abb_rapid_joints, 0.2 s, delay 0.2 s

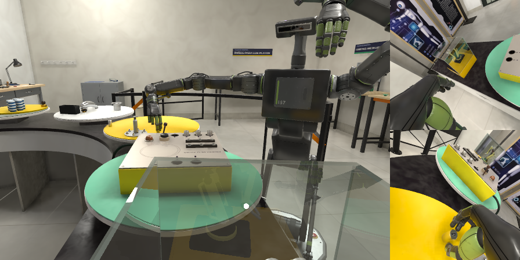R joints 85 97 -99 51 136 -84 -99, 264 -677 129, -1 0 -100, 68 73 0, 33, tips 15 23 124, 24 71 125, 6 70 125, -10 40 66, -21 39 60. L joints 131 28 -85 86 93 -97 58, 477 95 503, 0 0 -100, -100 0 0, 96, tips 15 12 123, 21 -106 124, 4 -106 125, -13 -107 122, -28 -104 102. Torso joints 379. Base. Camera 1272 104 464, -85 -46 -27, -47 88 0
T_ROB_R: MoveAbsJ [84.9,96.7,-98.9,50.6,136.3,-84.2,-99.3], vmax, fine, tool0;
T_ROB_R: g_MoveTo 32.6;
T_ROB_R: Set_thumb [15.1,22.9,124.0];
T_ROB_R: Set_index [23.9,70.7,125.2];
T_ROB_R: Set_middle [6.3,70.4,125.1];
T_ROB_R: Set_ring [-9.6,39.9,65.9];
T_ROB_R: Set_little [-21.4,39.3,59.6];
T_ROB_L: MoveAbsJ [130.6,27.9,-84.8,86.0,92.8,-97.1,58.5], vmax, fine, tool0;
T_ROB_L: g_MoveTo 96.0;
T_ROB_L: Set_thumb [15.1,12.0,123.1];
T_ROB_L: Set_index [21.1,-105.6,124.2];
T_ROB_L: Set_middle [4.0,-106.2,125.3];
T_ROB_L: Set_ring [-12.5,-106.9,121.5];
T_ROB_L: Set_little [-28.1,-104.4,102.2];
Set_torso [379.2];
Set_base [0.0,0.0,0.0];

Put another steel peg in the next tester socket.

T_ROB_R: MoveAbsJ [84.9,96.9,-98.9,50.8,136.3,-84.2,-99.2], vmax, fine, tool0;
T_ROB_R: g_MoveTo 26.5;
T_ROB_R: Set_thumb [15.1,23.9,124.0];
T_ROB_R: Set_index [23.9,69.7,125.2];
T_ROB_R: Set_middle [6.3,69.4,125.1];
T_ROB_R: Set_ring [-9.7,40.2,65.5];
T_ROB_R: Set_little [-21.3,39.3,58.9];
Set_base [-0.1,-0.1,0.0];
